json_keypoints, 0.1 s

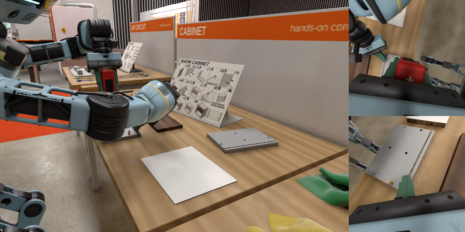R 551 -82 792, -40 55 -73, 81 58 0, 0. L 448 -110 967, 0 -34 -94, -100 0 0, 42. Base. Camera 283 -895 1139, 45 83 -33, 88 -47 1
{"right": {"points": [598.3, -147.9, 879.6, 542.7, -87.5, 791.5, 558.9, -75.9, 791.5]}, "left": {"points": [448.1, -68.5, 1080.2, 417.0, -109.8, 967.5, 478.8, -109.8, 967.4]}, "base": [0.0, 0.0, 0.000]}

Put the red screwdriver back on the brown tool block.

{"right": {"points": [598.0, -147.3, 874.4, 542.7, -87.6, 785.6, 559.3, -75.8, 785.6]}, "left": {"points": [448.0, -68.2, 1097.0, 421.9, -109.8, 984.5, 473.9, -109.7, 984.4]}}
